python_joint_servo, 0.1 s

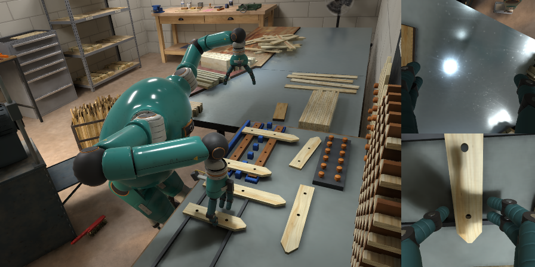R joints 123 122 -90 125 105 -87 -47, 363 -430 55, 0 1 -100, 26 96 1, 53, tips 0 -36 145, 12 34 146, -12 35 146. L joints 133 122 -79 125 -65 104 -141, 336 407 144, 0 0 -100, -100 -8 0, 126, tips 0 75 145, 12 -74 147, -12 -74 147. Torso joints 351. Base. Camera 498 -1038 691, -23 83 -50, 97 21 -9
right.servo_j([2.147, 2.134, -1.564, 2.173, 1.841, -1.524, -0.812])
right.gripper.move(0.053)
right.move_thumb(0.000, -0.036, 0.145)
right.move_index(0.012, 0.034, 0.146)
right.move_middle(-0.012, 0.035, 0.146)
left.servo_j([2.318, 2.129, -1.381, 2.183, -1.132, 1.819, -2.457])
left.gripper.move(0.126)
left.move_thumb(0.000, 0.075, 0.145)
left.move_index(0.012, -0.074, 0.147)
left.move_middle(-0.012, -0.074, 0.147)
torso.move(0.351)
base.move(0.000, 0.000, 0.000)

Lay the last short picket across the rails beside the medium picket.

right.servo_j([2.121, 2.133, -1.586, 2.188, 1.818, -1.478, -0.810])
right.gripper.move(0.052)
right.move_thumb(0.000, -0.034, 0.145)
right.move_index(0.012, 0.032, 0.146)
right.move_middle(-0.012, 0.033, 0.146)
